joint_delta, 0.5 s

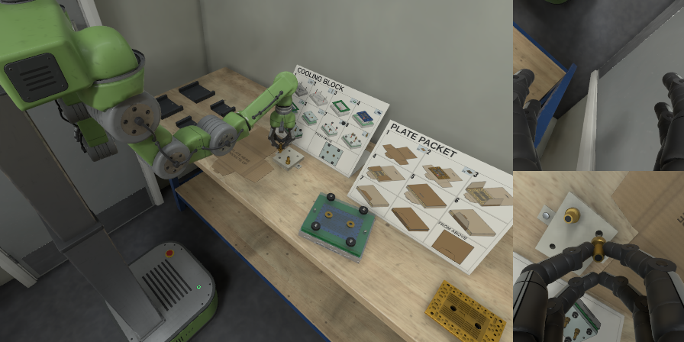R joints -1 19 47 39 131 132 3, 610 -192 83, 0 -1 -100, -63 77 -1, 7, tips 19 -11 146, 18 12 146, -18 5 146, -18 -6 146. L joints 80 1 -12 126 65 -154 -60, 133 489 -9, 0 0 -100, -70 71 0, 126, tips 18 74 147, 18 -74 147, -18 -74 147, -18 74 147. Torso joints 751. Base. Camera -91 -759 832, 50 50 -71, 71 -70 0

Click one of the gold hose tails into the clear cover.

R499503519490483526483493t500508497i500488495m500490495r500510495 B500500500
